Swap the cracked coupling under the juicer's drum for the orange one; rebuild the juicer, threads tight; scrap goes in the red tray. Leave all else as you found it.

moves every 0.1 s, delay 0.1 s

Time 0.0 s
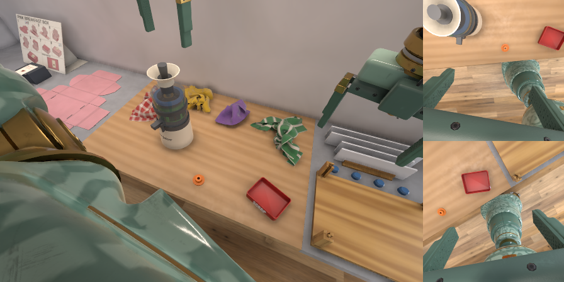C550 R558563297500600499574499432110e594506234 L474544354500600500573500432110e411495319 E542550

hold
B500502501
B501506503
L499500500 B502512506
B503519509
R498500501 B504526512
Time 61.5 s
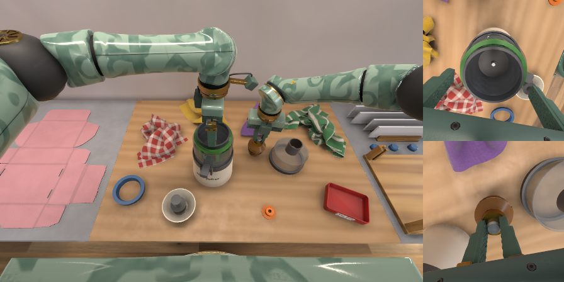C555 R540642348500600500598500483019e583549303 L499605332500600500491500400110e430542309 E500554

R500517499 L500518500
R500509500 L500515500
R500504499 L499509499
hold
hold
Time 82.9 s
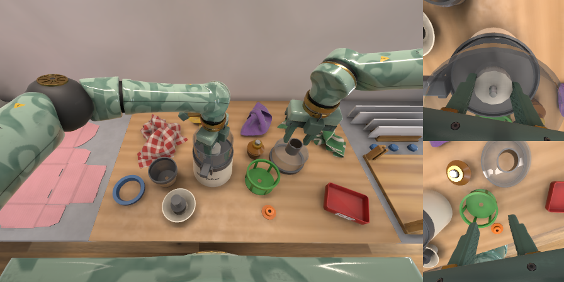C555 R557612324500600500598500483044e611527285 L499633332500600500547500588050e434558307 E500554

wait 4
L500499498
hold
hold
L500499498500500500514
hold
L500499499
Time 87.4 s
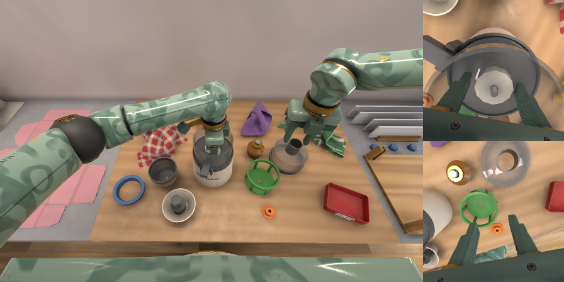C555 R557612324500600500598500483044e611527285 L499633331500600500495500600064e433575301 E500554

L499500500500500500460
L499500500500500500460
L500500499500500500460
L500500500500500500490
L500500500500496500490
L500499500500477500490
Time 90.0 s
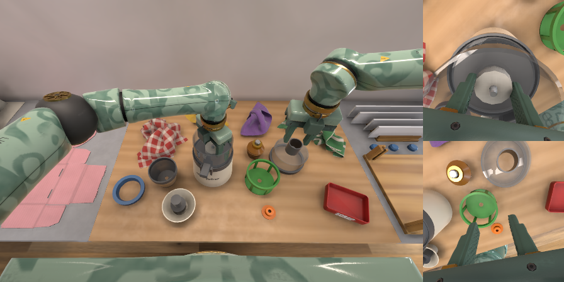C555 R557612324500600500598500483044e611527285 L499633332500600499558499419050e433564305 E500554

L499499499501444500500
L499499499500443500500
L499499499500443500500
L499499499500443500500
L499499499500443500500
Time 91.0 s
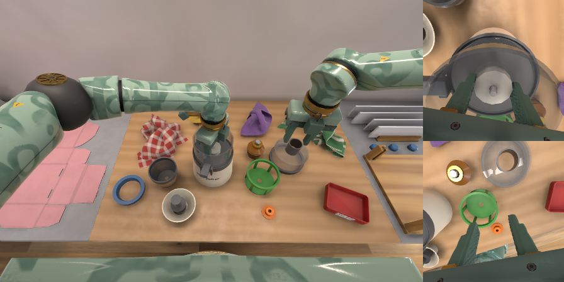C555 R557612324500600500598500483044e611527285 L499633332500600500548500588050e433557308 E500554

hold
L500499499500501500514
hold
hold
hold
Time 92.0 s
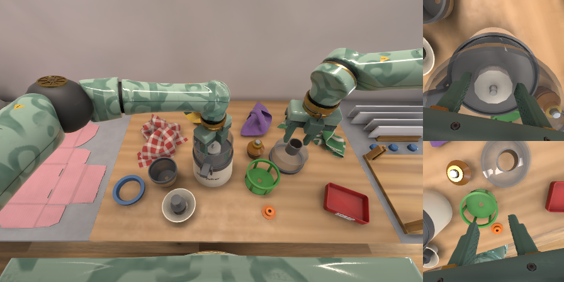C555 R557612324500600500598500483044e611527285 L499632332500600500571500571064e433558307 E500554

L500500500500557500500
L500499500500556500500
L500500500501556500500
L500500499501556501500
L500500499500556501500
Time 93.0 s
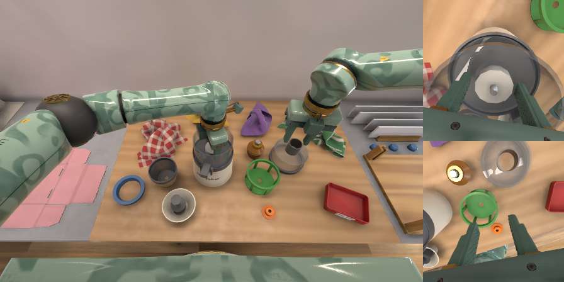C555 R557612324500600500598500483044e611527285 L499632332500600500532500405064e432566305 E500554

L500500499500556501500
L501499500500556500500
L500500500500556500500
L499500499500553500500
L500499499500534500500
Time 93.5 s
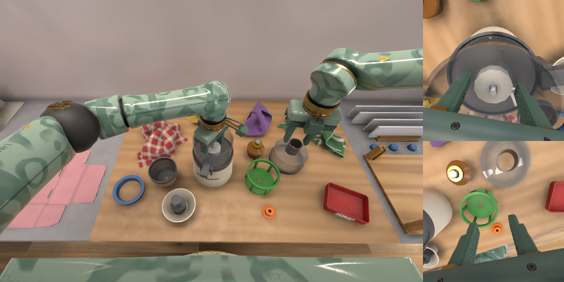C555 R557612324500600500598500483044e611527285 L499633332500600500428500430064e432569304 E500554

hold
L500500500
hold
L500500500500500500460
L500499500500500500460
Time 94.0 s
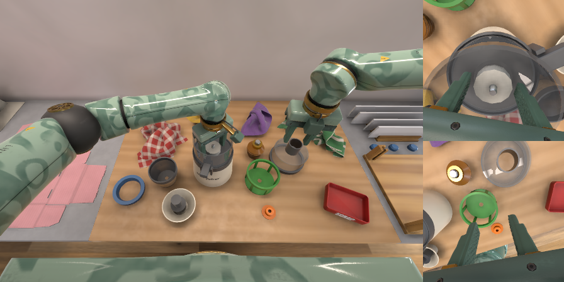C555 R557612324500600500598500483044e611527285 L499633332500600500416500446064e432570304 E500554

L499499499500500500460
L499499499500500500490
L500499499500496500490
L500499499501478500490
L500499499500457500500
L500499499500446500500
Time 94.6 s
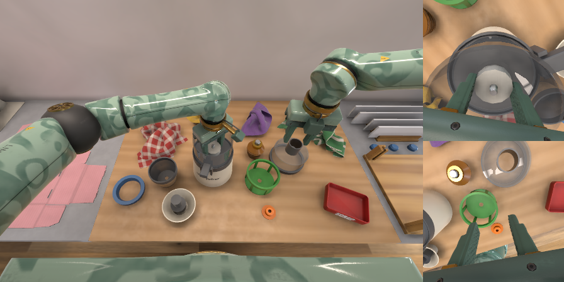C555 R557612324500600500598500483044e611527285 L499633332500600500419500442050e433569304 E500554

L500499499500445500500
L500499499500444499500
L500499500501444499500
L500499500501444500500
L500499500500445500500
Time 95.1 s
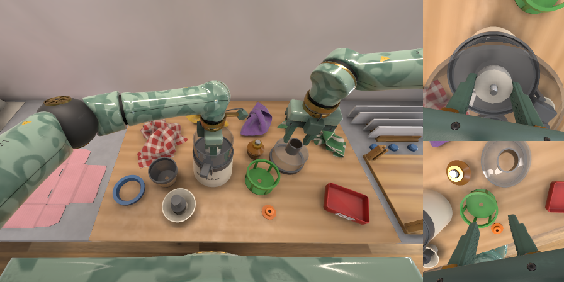C555 R557612324500600500598500483044e611527285 L499633332500600500511500401050e432566305 E500554

L500498500500445500500
L500498500501445500500
L500497500501444500500
L500497500500445500500
L500496500500444500500
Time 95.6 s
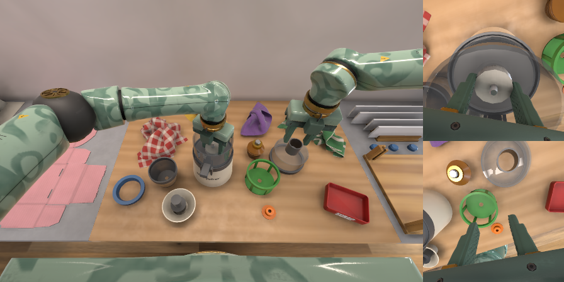C555 R557612324500600500598500483044e611527285 L499632331500600500585500447050e432563306 E500554

L500496501501444500500
L499495501501444500500
L499496500500448500500
L499499500500467500500
L500500500500487500500
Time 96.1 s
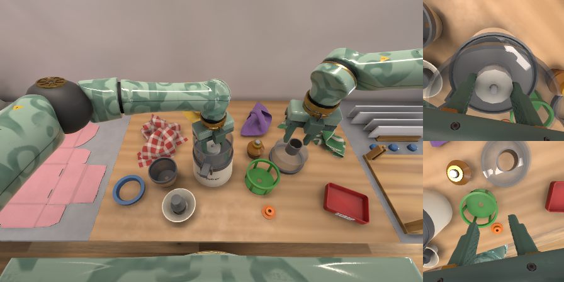C555 R557612324500600500598500483044e611527285 L499631332500600500590500543050e433559307 E500554

hold
hold
L499501500
L499502500500501500514
hold
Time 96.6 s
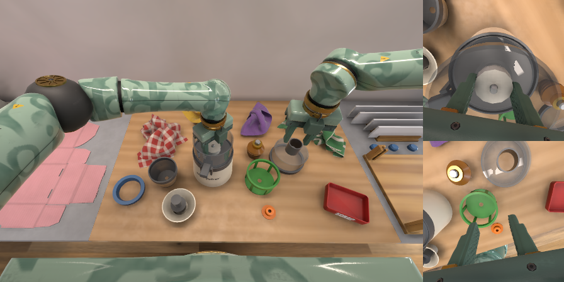C555 R557612324500600500598500483044e611527285 L499632332500600500580500560051e433558307 E500554

hold
hold
L501498499500500500511
L501489499
L501478498500500500509
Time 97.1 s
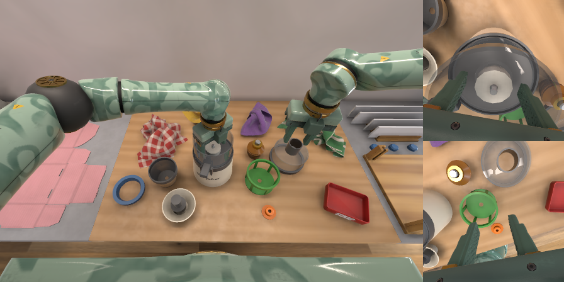C555 R557612324500600500598500483044e611527285 L499632332500600500580500560075e433558307 E500554

L500474498
L500476498
L500485499
L500494499500500500500
hold
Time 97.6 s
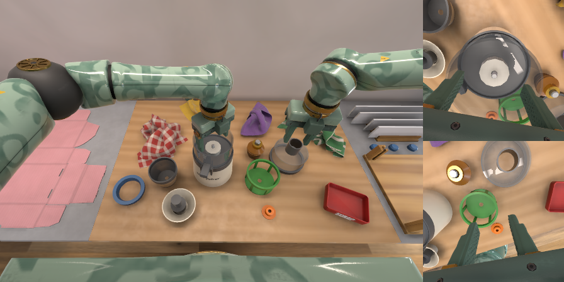C555 R557612324500600500598500483044e611527285 L499621331500600500580500560084e432552309 E500554

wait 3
L500500500
hold
L500500500
hold
hold
L500499500500500500521
hold
L500498500
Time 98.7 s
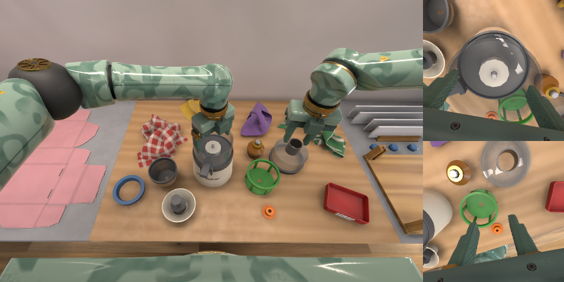C555 R557612324500600500598500483044e611527285 L499621331500600500580500560100e432552309 E500554

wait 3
L500496499
L500492499
L500492499
L500494500
L500495500
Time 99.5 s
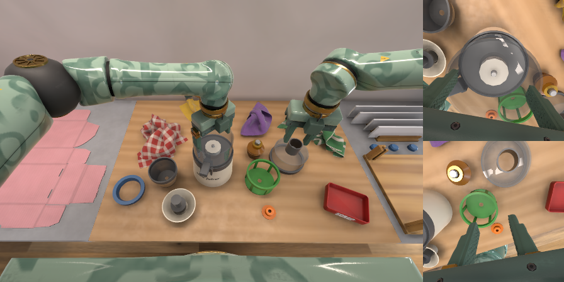C555 R557612324500600500598500483044e611527285 L499619331500600500580500560100e431550309 E500554

L500493500
L500490499
L500485499
L500479499
L498475499e496487501
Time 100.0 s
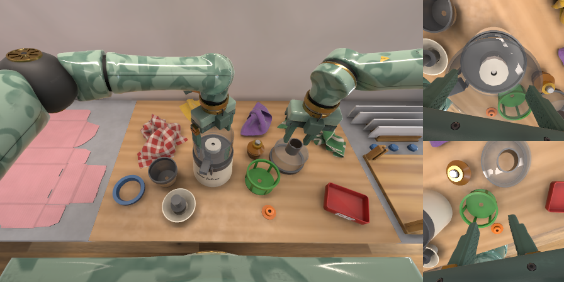C555 R557612324500600500598500483044e611527285 L499615331500600500580500560100e431547309 E500554

L489472498e487485500
R498500500 L478474497
R487499501 L468483497
R474499502 L461494496
R460499504 L458499496
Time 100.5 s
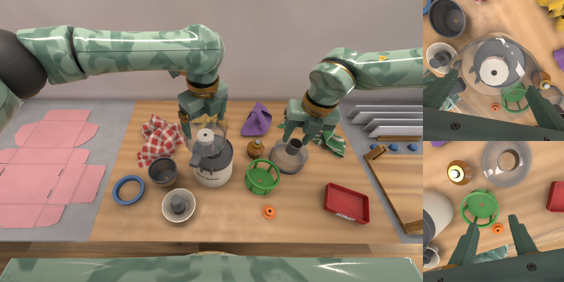C555 R555611325500600500598500482044e610527286 L491603331500600500580500560100e422540309 E500554

R450500506 L458500496
R443500506 L458500496
R441500506 L458499495
R442500505 L458499495
R443500506 L458499496e465504480
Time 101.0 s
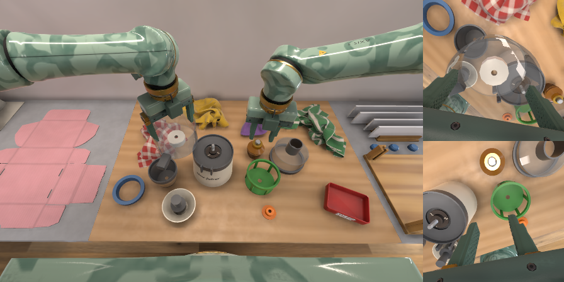C555 R530612328500600499598500483044e591528300 L470603329500600500580500560100e403540302 E500554

R443501506 L458499496
R446501506 L459499495
R457501504 L459499495
R471501503 L460499496
R485501501 L466499496
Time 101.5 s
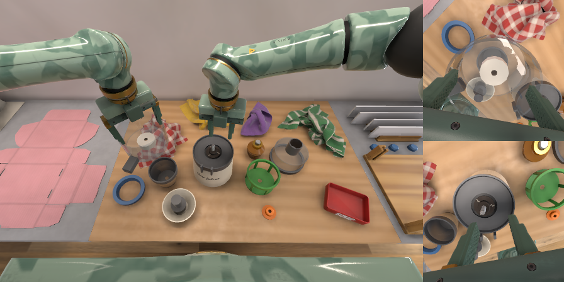C555 R504613331500600499598500483044e566532307 L450603327500600500580500560100e385541291 E500554

L474499497
L485499498
hold
R501499500
hold
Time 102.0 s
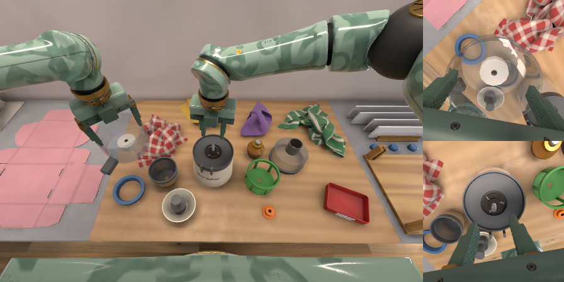C555 R498613331500600500598500483044e562533308 L436603326500600500580500560100e378541284 E500554

hold
hold
hold
R501500500
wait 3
R500508499
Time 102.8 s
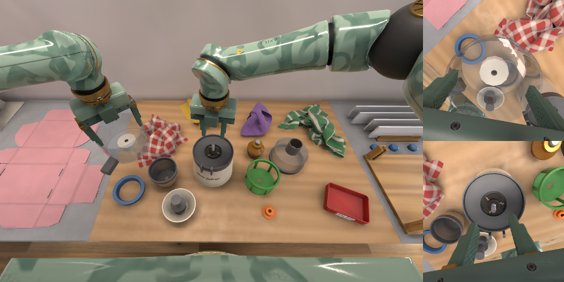C555 R498613331500600500598500483044e563533308 L436603326500600500580500560100e378541284 E500554

R501517499
R501526500
R501531500
R501534499
R500533499
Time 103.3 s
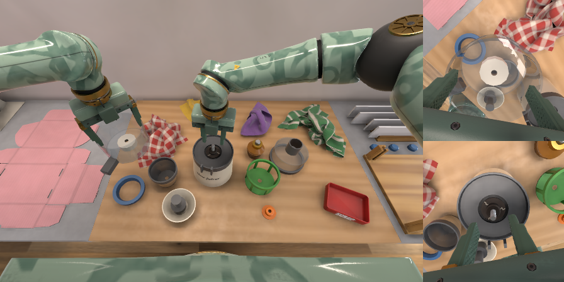C555 R499623332500600500598500483044e561539308 L436603326500600500580500560100e378541284 E500554

R500527500
R500519499
R501510500
hold
hold
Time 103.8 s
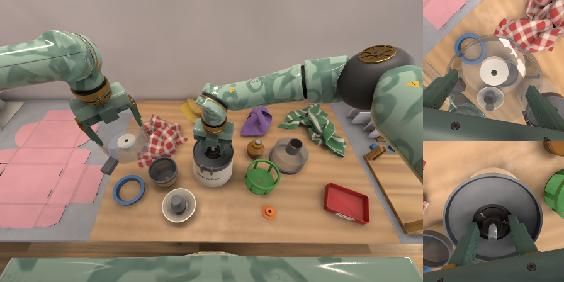C555 R498635331500600500599500483044e559547308 L436603326500600500580500560100e378541284 E500554

R500499499
R500499499500500500460
R500499499500500500460
R500499499500500500471
hold
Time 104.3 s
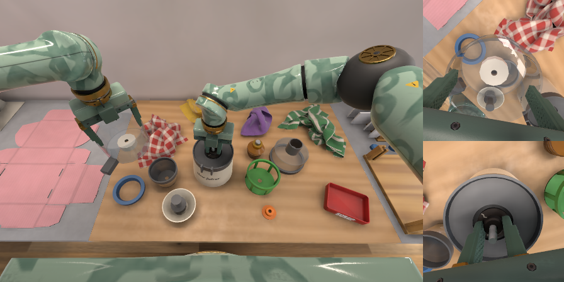C555 R498635331500600500598500483027e559547308 L436603326500600500580500560100e378541284 E500554

R501498499
R501489499500501500500
R500478499500502500500
R500467499500502500500
R502463499500503500500
R514470495500504500500
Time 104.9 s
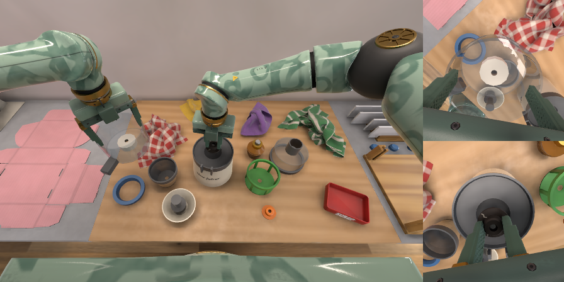C555 R498627331500600500598500481027e561542308 L436603326500600500580500560100e378541284 E500554

R527481491500504500500
R539497487500504500500
R546510485499504499500 L501498499
R549517484499504499500
R550517484500504500500
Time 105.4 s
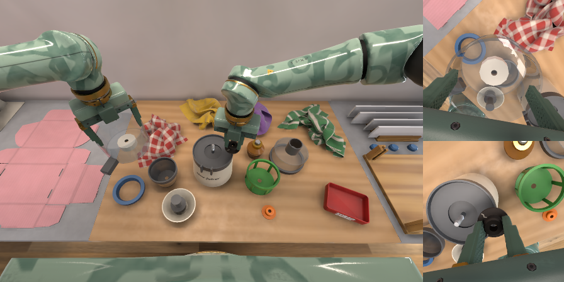C555 R516622326500600500596500473027e576535306 L436603326500600500580500560100e378541284 E500554

R550517484500505500500
R550517483500505499500
R550517483500504499500
R549516484500504500500
R550517484500504500500
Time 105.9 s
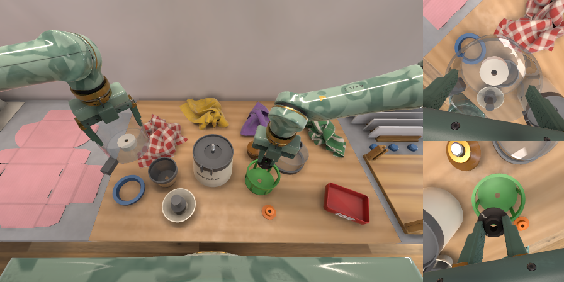C555 R542631317500600500594500465027e598538297 L436603326500600500580500560100e378541284 E500554

R550517484500504499500e539513468
R550517484499504499500e537515465
R550517484499504499500e535514462
R550516484500504499500e531511461
R550516483500504499500e528511459
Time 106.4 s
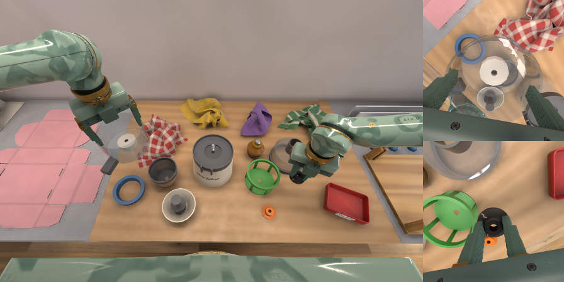C555 R567640309500600500591500459027e617544279 L436603326500600500580500560100e378541284 E500554

R550516484500504500500e524507460
R550517484500504500500e520504462
R551517483500505499500e516501466
R549516484500505499500e513502468
R548516484500504499500e510504471
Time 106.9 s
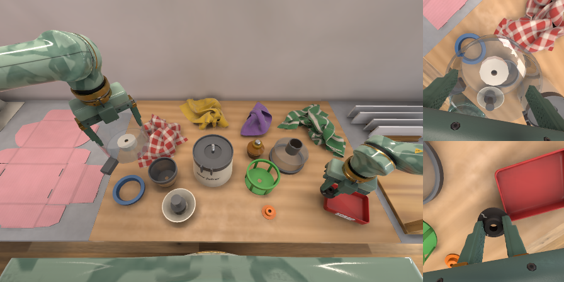C555 R593649301500600500587500451027e629547259 L436603326500600500580500560100e378541284 E500554

R546515485500504500500
R536511488
R525507492500502499500
R513504496500501499500
hold
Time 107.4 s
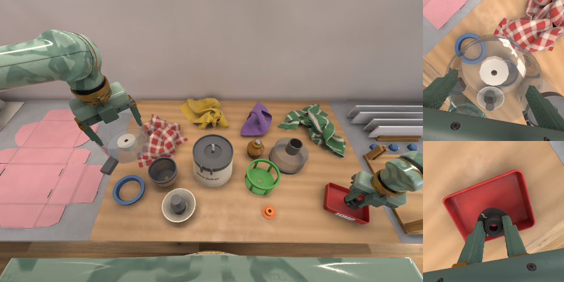C555 R612655295500600500585500447027e632548248 L436603326500600500580500560100e378541284 E500554

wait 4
R499499500
hold
hold
hold
R500509500
R499519501
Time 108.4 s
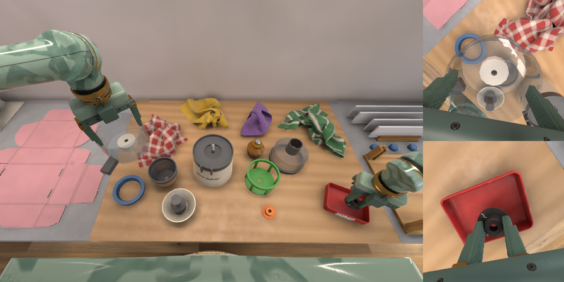C555 R612655295500600500585500447027e632548248 L436603326500600500580500560100e378541284 E500554

R499524501
R500522500
R500516500
R500508500501500500500
R500503500
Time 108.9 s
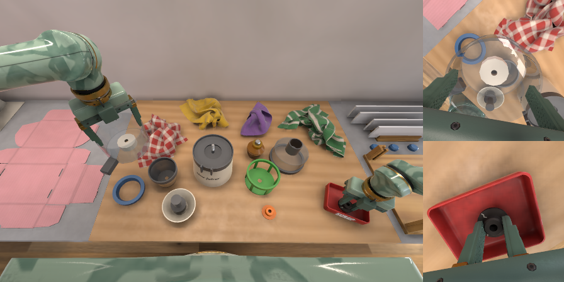C555 R612665295500600499585500447027e630553254 L436603326500600500580500560100e378541284 E500554

hold
hold
R500502499500500500510
hold
hold
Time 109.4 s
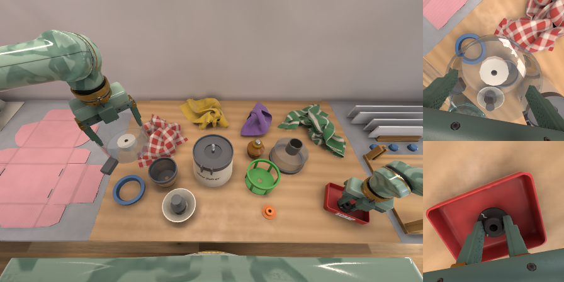C555 R612666295500600500585500447029e630553254 L436603326500600500580500560100e378541284 E500554

R500500500
R500498500
R500489500
R499479500
R489473499
R477474497
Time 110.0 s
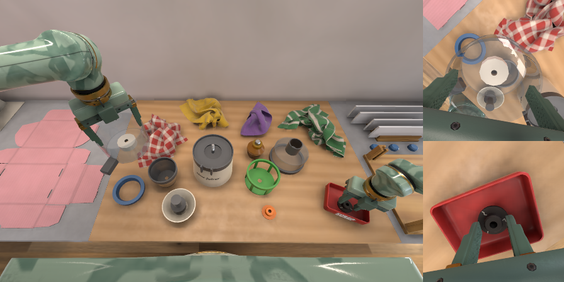C555 R611662295500600500585500447037e631551252 L436603326500600500580500560100e378541284 E500554

R462484496
R452495495500500500503
R446501494e491508524
R445501494500500501503e488508529
R446500494e485511530
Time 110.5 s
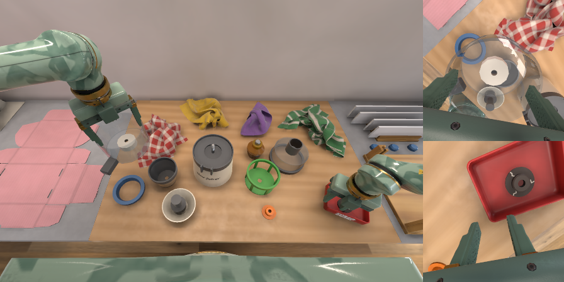C555 R592655293500600500585500447040e630551255 L436603326500600500580500560100e378541284 E500554

R445501494
R445501494
R446501494
R447500494
R450500494500500500503
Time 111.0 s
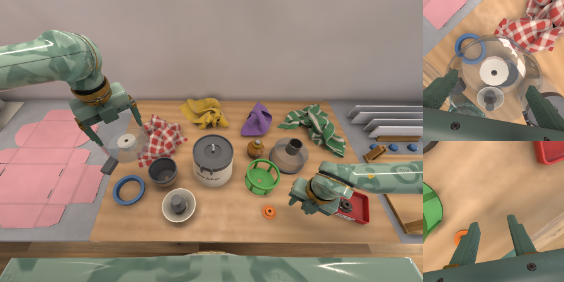C555 R566656291500600500585500447041e620559272 L436603326500600500580500560100e378541284 E500554

R460500496
R472501496
R486500498
hold
hold
